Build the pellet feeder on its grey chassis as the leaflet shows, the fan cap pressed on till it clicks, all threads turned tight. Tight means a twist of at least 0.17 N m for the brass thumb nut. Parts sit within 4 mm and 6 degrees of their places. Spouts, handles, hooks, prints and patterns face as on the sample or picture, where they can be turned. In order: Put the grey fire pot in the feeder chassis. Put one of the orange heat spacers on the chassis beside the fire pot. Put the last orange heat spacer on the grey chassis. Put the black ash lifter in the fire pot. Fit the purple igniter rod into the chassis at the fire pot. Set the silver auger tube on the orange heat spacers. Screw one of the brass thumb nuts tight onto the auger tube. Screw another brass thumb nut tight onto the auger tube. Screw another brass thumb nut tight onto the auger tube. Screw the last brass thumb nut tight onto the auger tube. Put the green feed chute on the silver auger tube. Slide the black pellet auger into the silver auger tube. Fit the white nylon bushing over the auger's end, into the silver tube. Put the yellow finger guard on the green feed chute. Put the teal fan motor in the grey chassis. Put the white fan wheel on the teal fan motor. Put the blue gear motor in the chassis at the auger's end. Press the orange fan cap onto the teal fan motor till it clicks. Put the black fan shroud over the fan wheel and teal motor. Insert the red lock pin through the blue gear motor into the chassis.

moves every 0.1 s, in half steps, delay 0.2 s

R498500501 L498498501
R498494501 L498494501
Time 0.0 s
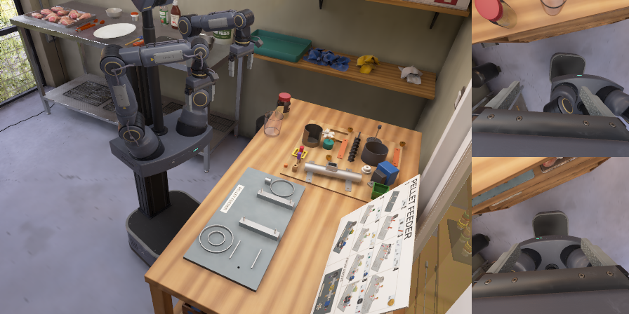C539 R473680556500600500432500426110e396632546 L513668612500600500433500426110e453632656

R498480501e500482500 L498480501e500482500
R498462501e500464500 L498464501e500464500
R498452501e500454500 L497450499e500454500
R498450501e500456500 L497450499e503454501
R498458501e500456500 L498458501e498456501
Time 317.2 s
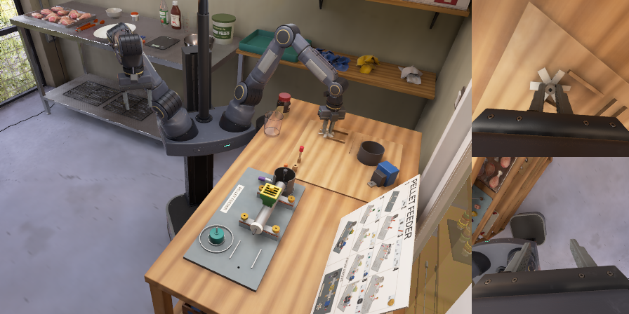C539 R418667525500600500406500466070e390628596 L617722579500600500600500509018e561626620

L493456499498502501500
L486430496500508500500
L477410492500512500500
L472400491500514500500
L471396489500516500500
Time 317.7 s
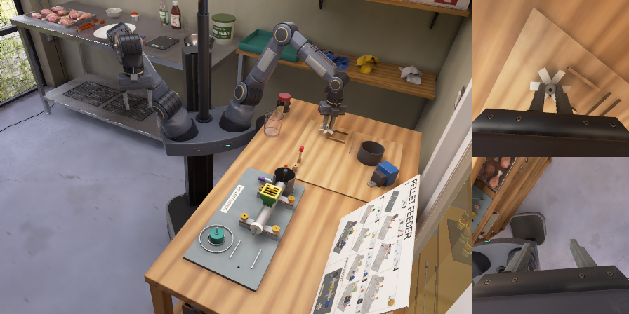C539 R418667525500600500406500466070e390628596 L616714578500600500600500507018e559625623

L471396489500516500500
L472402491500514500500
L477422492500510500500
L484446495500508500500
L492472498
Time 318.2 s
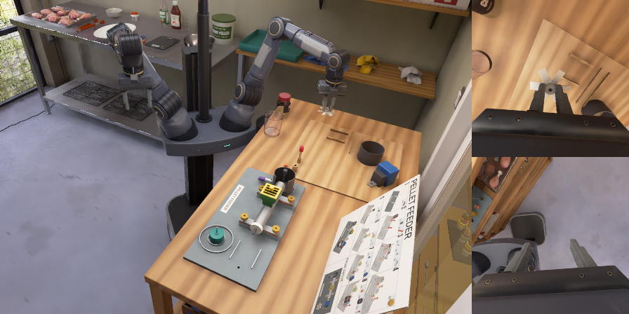C539 R418667525500600500406500466070e390628596 L609688575501600500600499494018e554623632

L498490501
hold
hold
hold
B501499499
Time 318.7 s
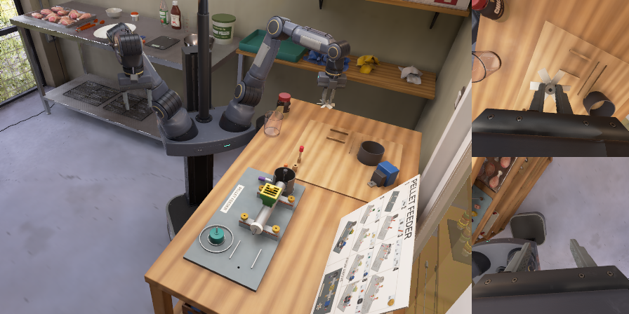C539 R418667525500600500406500466070e390628596 L607681574501600500600499490018e554623633

B506495489
B514486472
L496498497 B523477453
B528472444
B528472443
B523478455
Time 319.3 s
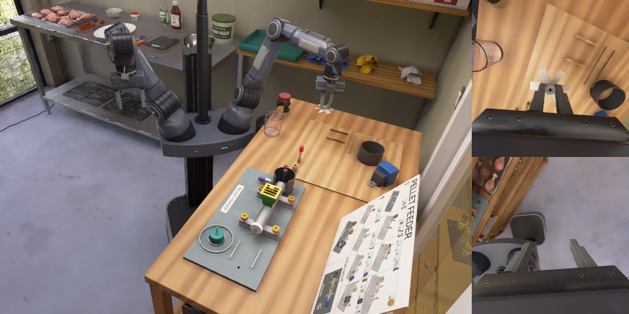C539 R409667524500600500404500473070e385628595 L600681560500600499599499483018e551623621

B514487472
B507494485
B511493480
B521487464
B531480449
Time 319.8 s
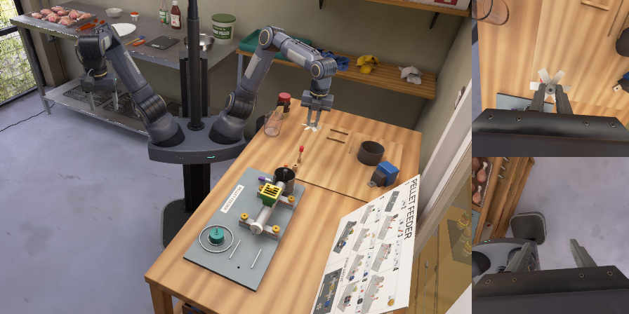C539 R389667520500600500401500486070e375628595 L583681529501600500595499470018e544623598

B533478445
B532479448
B521486463
B511494481
B509498485
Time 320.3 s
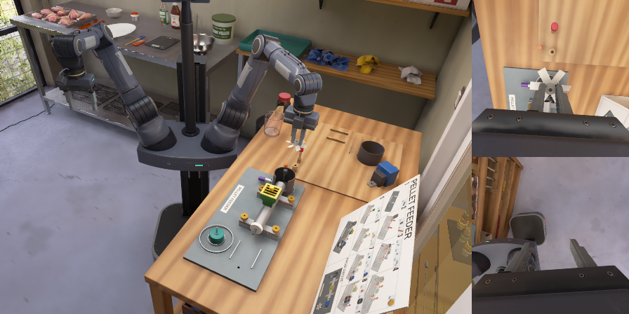C539 R368668518500600500400500503070e367628595 L561681495501600500589499455018e534623569

B519497473
B532494455
B540492445
B539492446
B531493457
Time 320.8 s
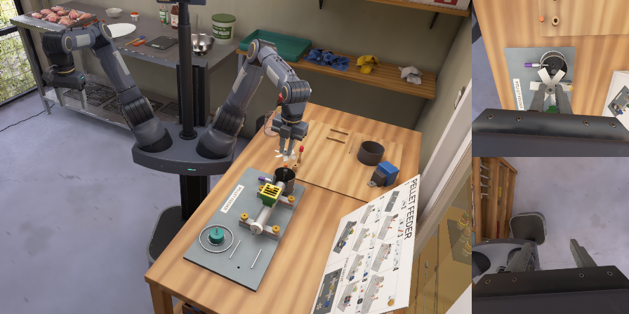C539 R359667520500600499401500513070e365628594 L549681478500600499584499446018e528623553

B517496476
B509499486
B513501479
B527501461
B538500447
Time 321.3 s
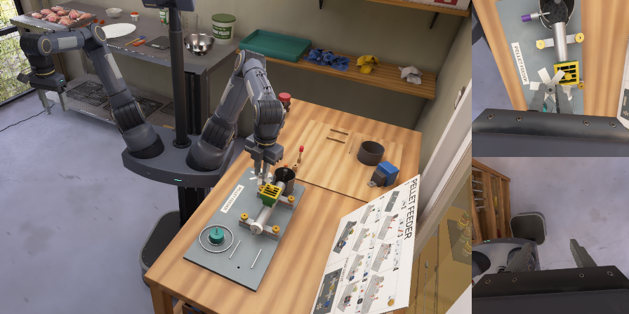C539 R346667519500600500403500525070e362628593 L529681452501600499577499436018e519623531

B542499444
L497500499502500499500 B538500449
B526500464
hold
hold
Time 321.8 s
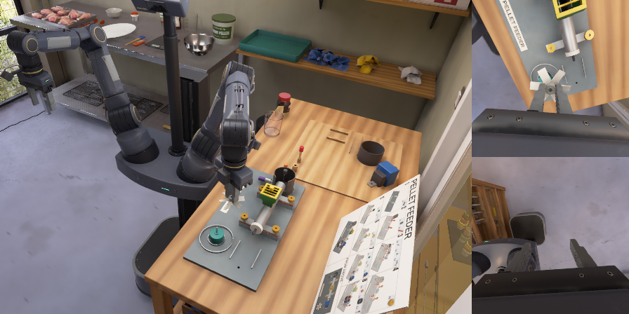C539 R334667519500600500409500541070e362628590 L503682423501600500565500424018e506623502

hold
hold
hold
hold
hold
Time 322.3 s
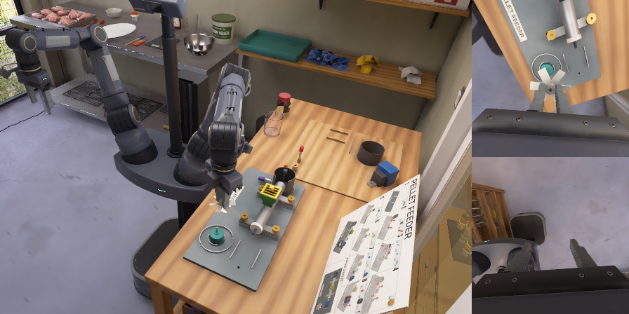C539 R332667521500600500410500544070e362628590 L499681421500600499563499422018e504623498

hold
L498524505500502500500
L494554506500506500500
L491582508500508500500
L489592509498510501500
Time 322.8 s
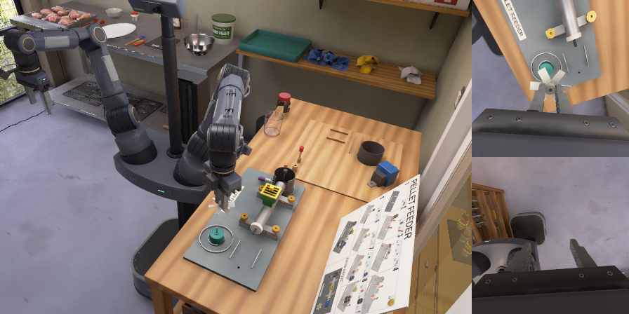C539 R332667520500600500410500544070e362628590 L499683420501600500562499422018e504623498

L490582510498508501500
L493560508500506500500
L496532505500504500500
L499510503
hold
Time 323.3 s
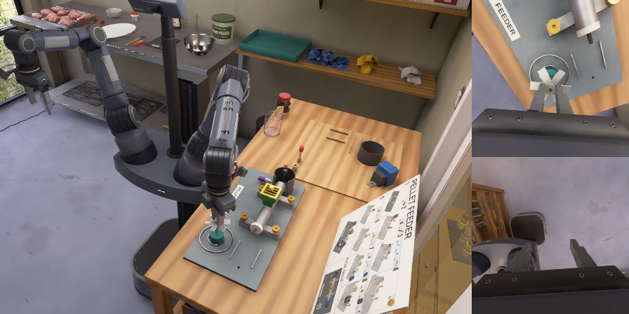C539 R332667520500600500410500544070e362628590 L496703422501600500557499418018e503623497

hold
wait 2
L500498500
hold
hold
L501498502
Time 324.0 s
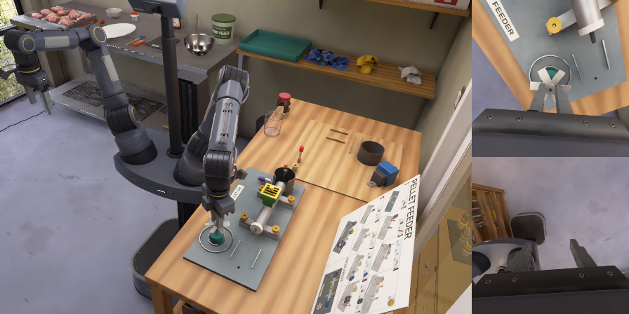C539 R332667520500600500410500544070e362628590 L496704422500600500556499417018e503623496

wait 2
L501506502
L498514501
L498520501
L501520502
L502520503
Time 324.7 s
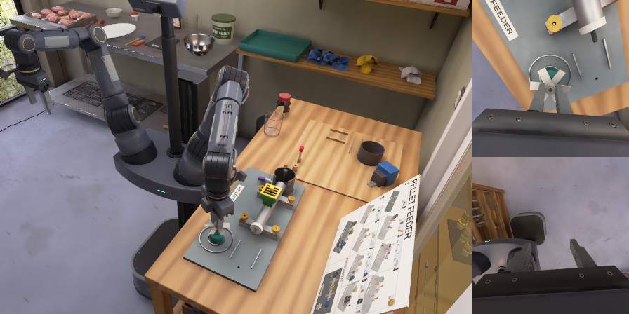C539 R332667520500600500410500544070e362628590 L496706421500600500556499417018e503623496

L501520502
L501518502
L501516502
L501510502
L501504502
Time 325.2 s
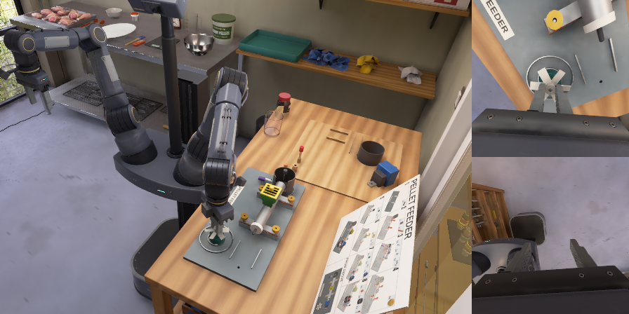C539 R332667520500600500410500544070e362628590 L496712421500600500556499417018e502624494

L501498502500498500500
hold
hold
L501500502500500500513
hold
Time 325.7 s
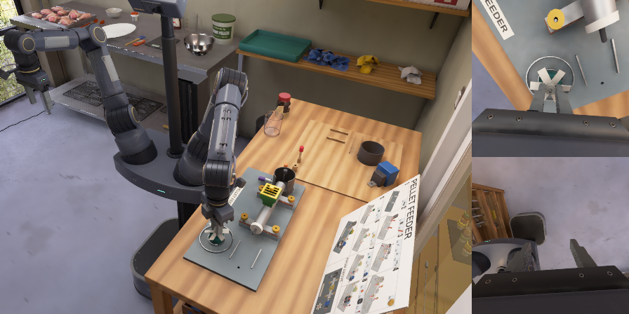C539 R332667520500600500410500544070e362628590 L496713421501600500557500418018e502624493

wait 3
L501498502
hold
hold
L501476502
L506452503500500500540
L531442515501502497540
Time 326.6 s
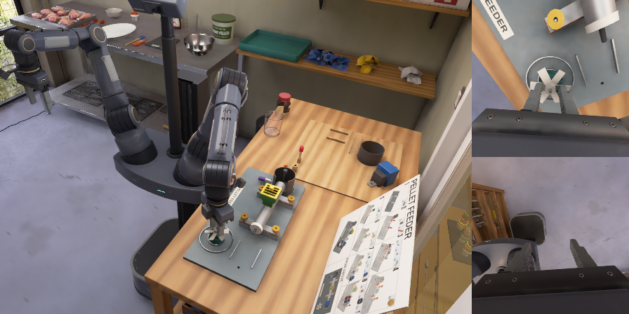C539 R332667520500600500410500544070e362628590 L496713421501600500557500418031e502624493

L560444526502502495540
L584448535503502494540
L598450539505502493535
L603452541507502492500
L603454541506502490500
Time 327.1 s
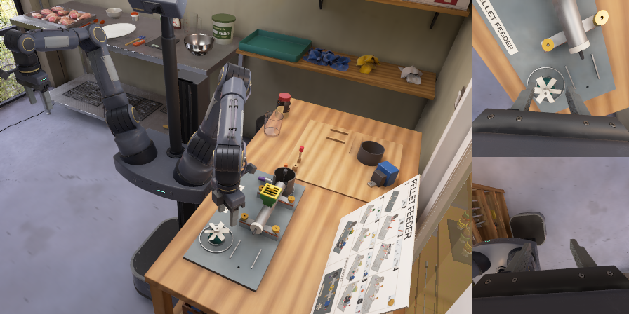C539 R332667520500600500410500544070e362628590 L506700426503600501556499417064e505623501

L603454541504502491500
L601456542504502491500
L604462542506502490500
L605474544506502490500
L607490548504502491500
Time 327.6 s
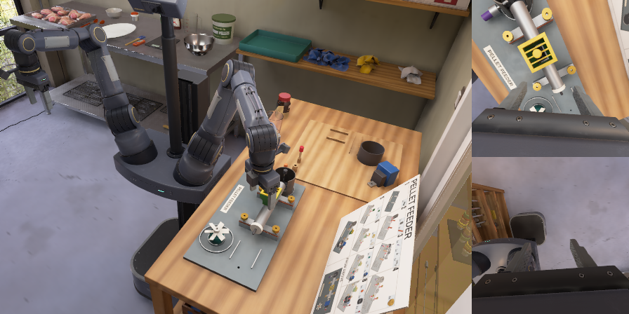C539 R332667520500600500410500544070e362628590 L532688436511599505554498416084e508623509

L605504549504502491500
L605510549506502490500
L606514550507502492500
L604516550505502493500
L606516553504502491500
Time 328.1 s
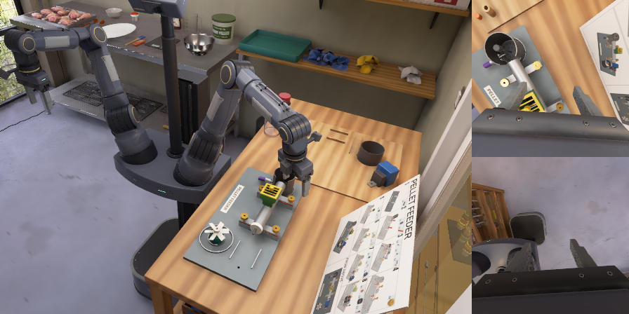C539 R332667520500600500410500544070e362628590 L559686448519598509552498415084e507622508

L605514551504502491500
L604514550506502490500
L605516549506502490500
L606518550504502491500
L607516555504502491500
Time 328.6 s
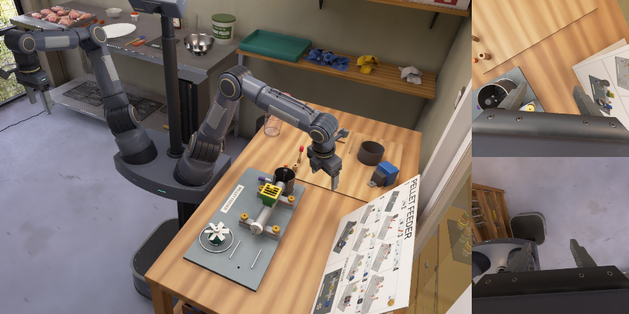C539 R332667520500600500410500544070e362628590 L586690461525596513551499414084e506624495

L606516558504502491500
L601516558504504491500
L600516559506504490500
L596516561506502490500
L597516562504502491500
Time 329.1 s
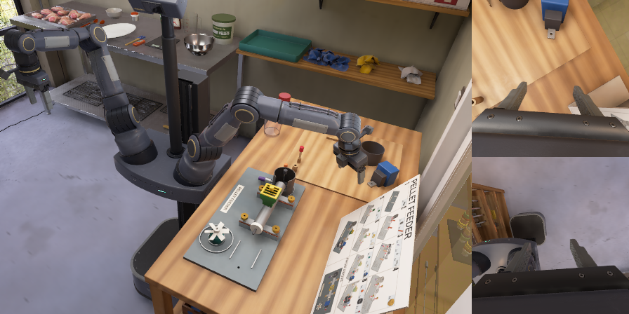C539 R332667520500600500410500544070e362628590 L613694475533593517549499413084e517635480

L596516561504502491500
L600514563504502491500
L596514561504502491500
L589516556504502491500
L567526538
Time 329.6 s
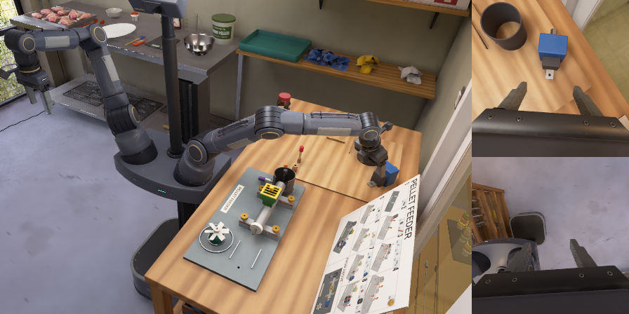C539 R332667520500600500410500544070e362628590 L638699491540589521547500412084e537650481

L545530518
L520520503501500497500
L504506500
hold
hold
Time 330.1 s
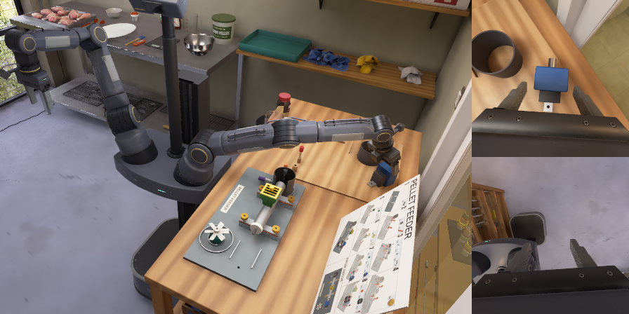C539 R333667520500600500410500544070e362628590 L654705499544587523546500411084e551665489

hold
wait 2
L496496500
hold
hold
L498498501
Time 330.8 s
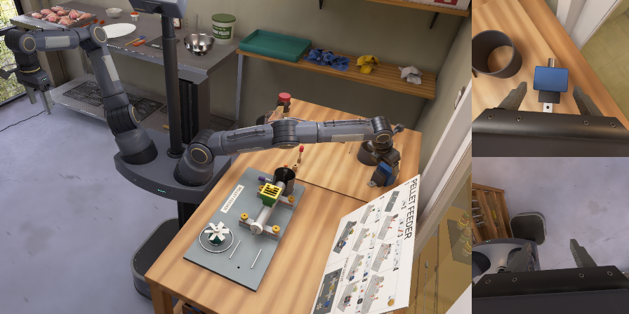C539 R332667520500600500410500544070e362628590 L653705499544587523546500411084e550664488

hold
L502504503
L507516505
L511524508
L511524508
L511524508
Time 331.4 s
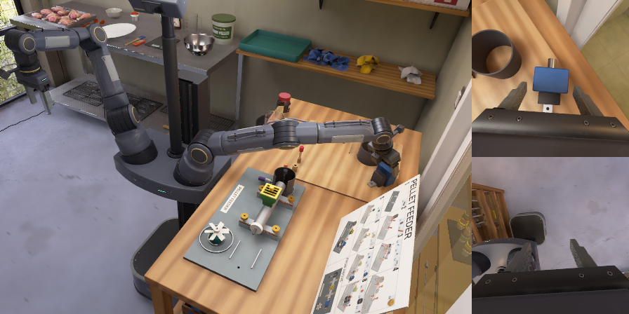C539 R332667520500600500410500544070e362628590 L654707499544587523546500411084e551665488

L510520506
L507514505
L502506503
hold
hold
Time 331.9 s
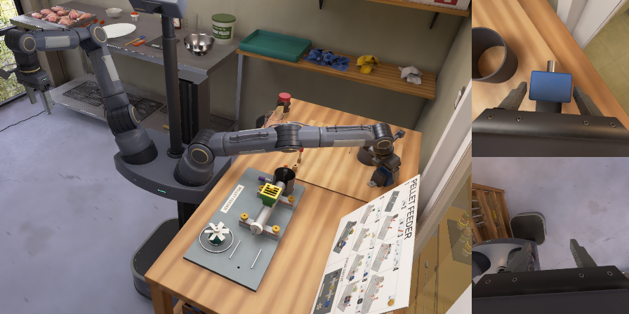C539 R332667520500600500410500544070e362628590 L657712500544587523546500411084e554670490

hold
L498498501500500500460
L498498501500500500460
L498498501500500500460
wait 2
L497498502500500500460
L498498501500500500490
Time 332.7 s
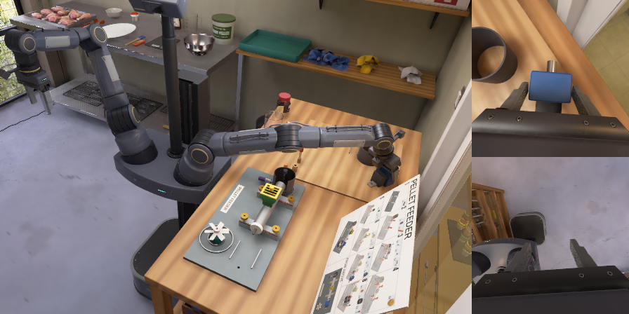C539 R332667520500600500410500544070e362628590 L657712500544587523546500411072e554670490

L498498501500500500490
L495488503500500500490
L488470502
L469456490500498500500
L445452464499494498500
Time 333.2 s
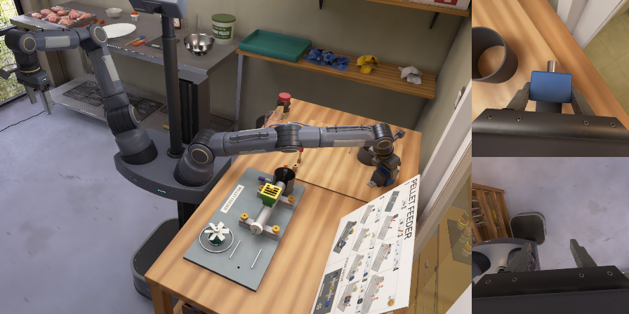C539 R333667520500600500410500544070e362628590 L657712501544587523546500411067e554670490

L423462440499490498500
L410464434500488500500
L404466435498488501500
L403470438498488501500
L402474436498488501500e418450464
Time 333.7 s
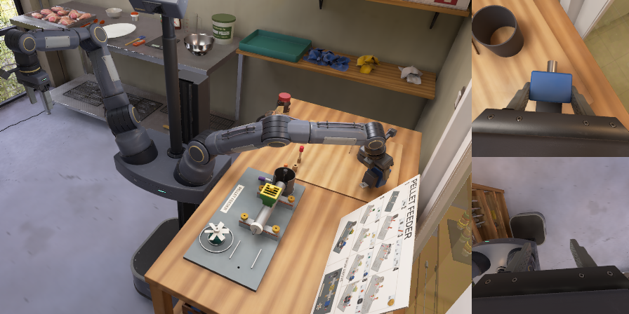C539 R332667520500600500410500544070e362628590 L641704489542587526552500415067e540656479

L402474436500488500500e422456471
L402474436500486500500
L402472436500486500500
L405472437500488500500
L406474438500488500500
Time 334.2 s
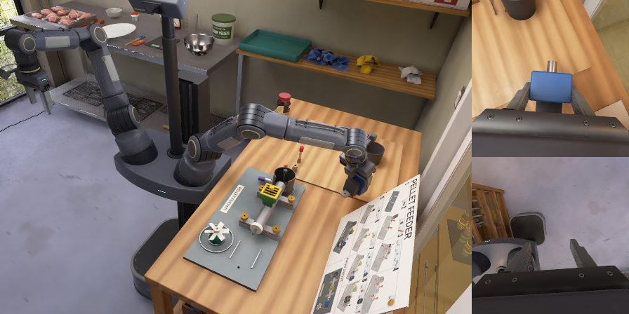C539 R332667520500600500410500544070e362628590 L617700473538588529562500421067e520642471

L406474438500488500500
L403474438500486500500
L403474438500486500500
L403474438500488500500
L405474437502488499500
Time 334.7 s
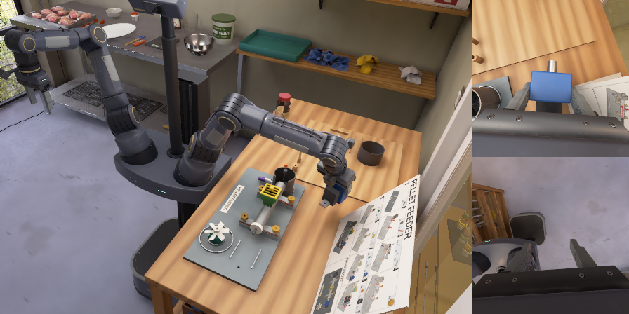C539 R332667520500600500410500544070e362628590 L593695457534588533570500429067e504635471

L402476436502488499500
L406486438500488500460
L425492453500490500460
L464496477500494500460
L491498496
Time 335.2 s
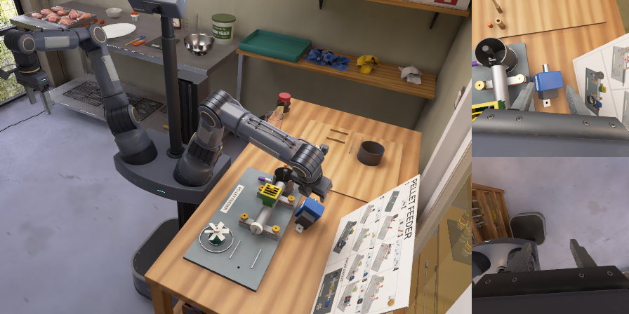C539 R332667520500600500410500544070e362628590 L569690440531588536577499436057e493632470

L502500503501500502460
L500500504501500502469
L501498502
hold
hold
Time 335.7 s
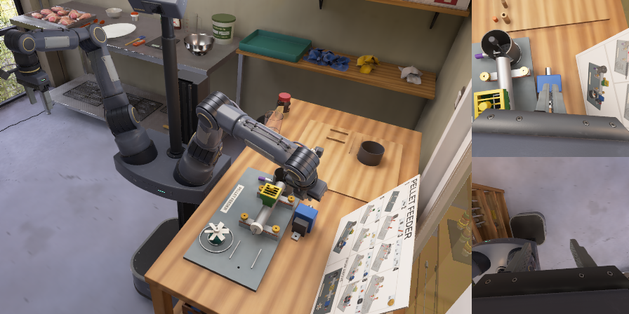C539 R332667520500600500410500544070e362628590 L567690439530588537578500438000e491633469

L500512504490498506540
L504528507480494513540
L506542510470492519540
L506546510464490522540
L503548510464490525540
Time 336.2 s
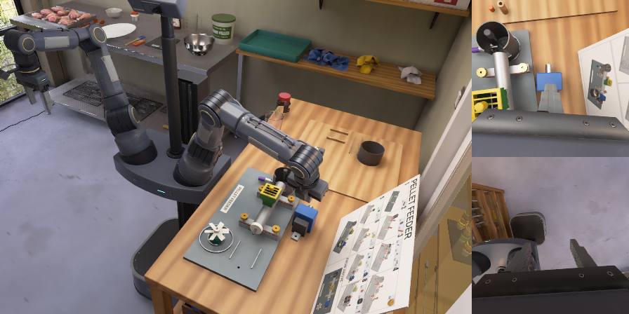C539 R332667520500600500410500544070e362628590 L567693439523592530580499440005e493632471

L505546509466490526540
L504538507471492521540
L504528507477492515530
L501514506487496510500
L499504503
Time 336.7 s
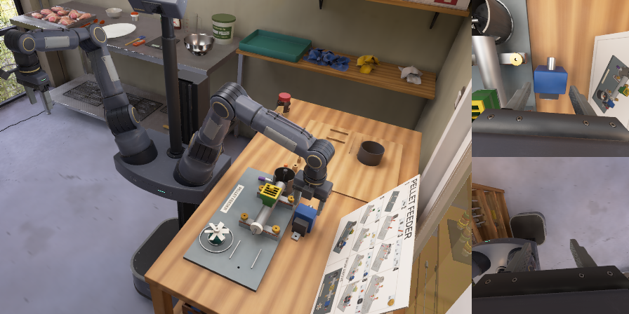C539 R332667520500600500410500544070e362628590 L568705441503600503585499447077e501630478

hold
hold
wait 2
L502500503
hold
hold
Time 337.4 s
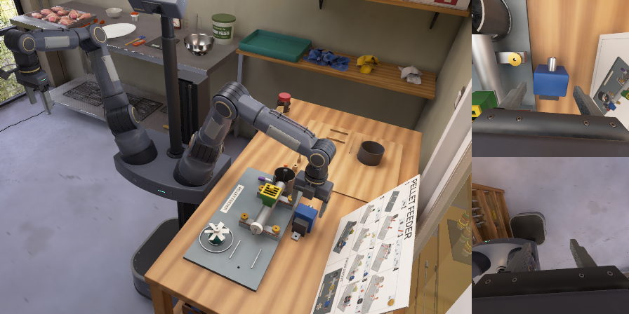C539 R332667520500600500410500544070e362628590 L568706441500600500585500448085e503630479

hold
L499512503
L498526501
L498532501
L498528501
L499526503
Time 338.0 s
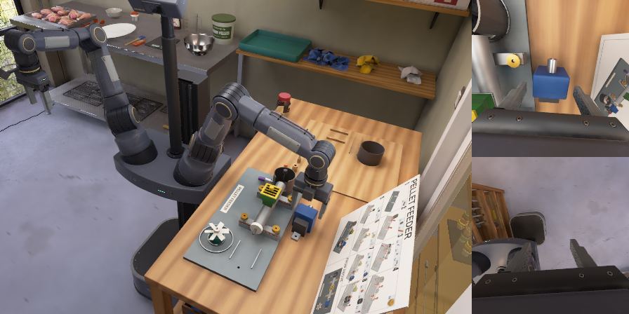C539 R332667520500600500410500544070e362628590 L569709441500600500585500448085e503630478

L499522503
L499512503
hold
hold
L500498500500500500460
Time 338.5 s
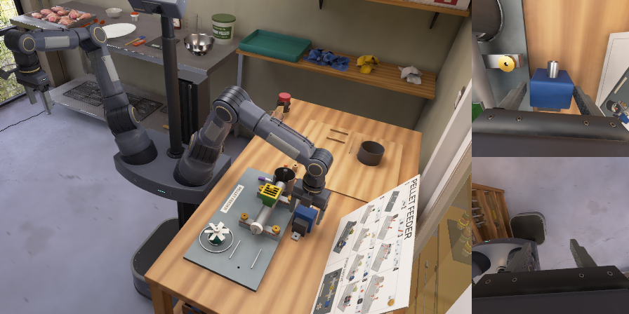C539 R332667520500600500410500544070e362628590 L568715441500600500585500448085e503631476

L500500500500500500460
L501500502500500500460
hold
L499498503500500500460
L499498503500500500490
L499496503500500500490
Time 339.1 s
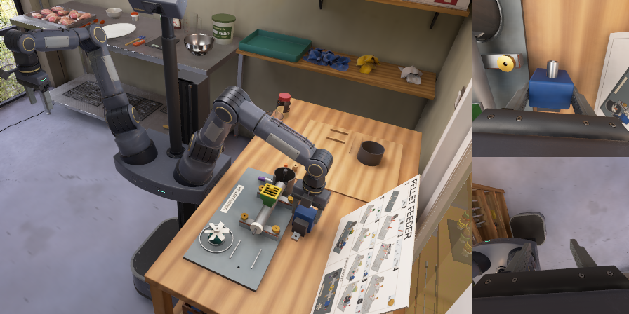C539 R332667520500600500410500544070e362628590 L569716441500600500585500448067e503632476

L499484503500500500490
L499472503
L501462502
L498464501
L498468501
hold
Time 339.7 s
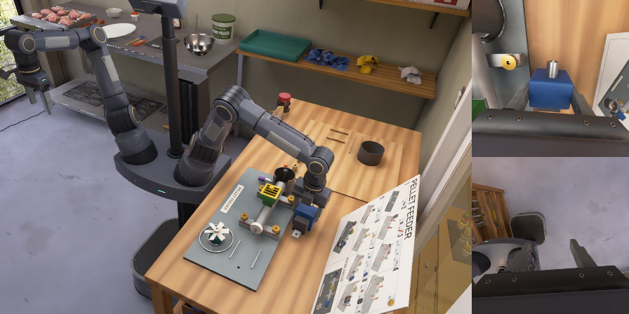C539 R332667520500600500410500544070e362628590 L569712441500600500585500448067e503631477

hold
hold
L499494503
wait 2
L486474496
L473452485499498498500
